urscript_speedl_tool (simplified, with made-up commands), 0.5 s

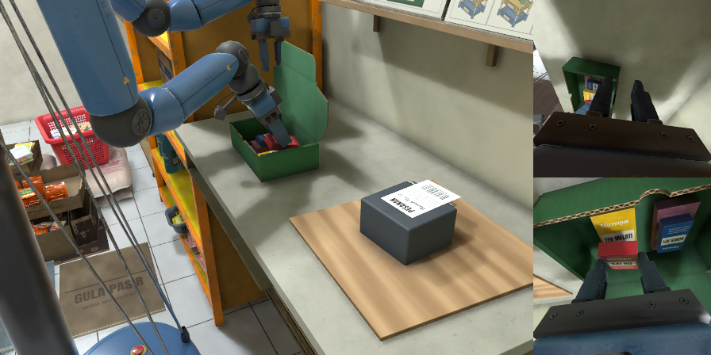R 3 462 1034, 42 89 15, -34 1 94, 48. L -6 359 1268, 2 97 -22, 93 7 36, 31. Base. Camera 1401, -3 48 87, 100 6 0

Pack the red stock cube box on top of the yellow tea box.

right: speedl(in_tool([0.019, 0.000, 0.037, 0.00, 0.00, 0.00]), a=5)
right: rq_move(127)
left: speedl(in_tool([0.000, 0.000, 0.000, 0.00, 0.00, 0.00]), a=5)
left: rq_move(171)
set_base([0.000, 0.000, 0.000])
